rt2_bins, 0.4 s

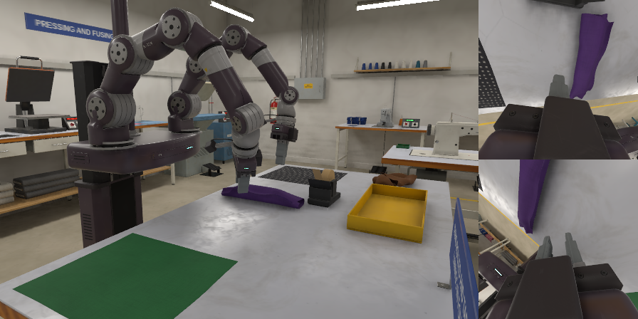R 410 -75 951, -25 45 -85, 47 -71 -52, 29. L 448 176 975, -5 -21 -98, -25 -95 21, 0. Base. Camera 764 -915 1195, -39 90 -19, 92 40 0

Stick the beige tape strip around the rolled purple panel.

0 128 128 128 128 128 128 177 128 128 128 128 128 128 255 141 84 154
